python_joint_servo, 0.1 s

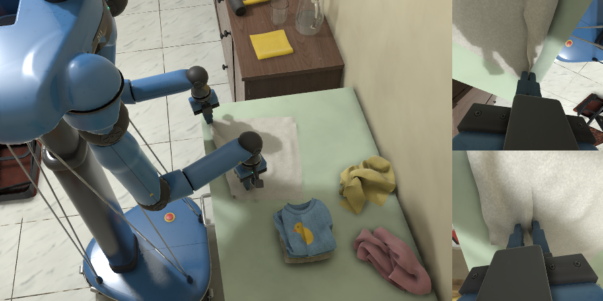R joints -24 3 94 0 -96 -86, 421 -66 814, 0 0 -100, 94 33 0, 20. L joints 2 -23 119 0 -90 -79, 312 226 825, 10 1 -99, -97 -23 -10, 2. Torso joints 735. Base. Camera 297 -898 2172, 4 58 -81, 99 -13 -5
right.servo_j([-0.414, 0.044, 1.637, -0.001, -1.683, -1.498])
right.gripper.move(0.020)
left.servo_j([0.040, -0.408, 2.080, -0.003, -1.573, -1.380])
left.gripper.move(0.002)
torso.move(0.735)
base.move(0.000, 0.000, 0.000)

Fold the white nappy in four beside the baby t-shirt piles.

right.servo_j([-0.413, 0.033, 1.644, -0.001, -1.679, -1.499])
right.gripper.move(0.010)
left.servo_j([0.039, -0.406, 2.080, -0.003, -1.575, -1.379])
left.gripper.move(0.000)
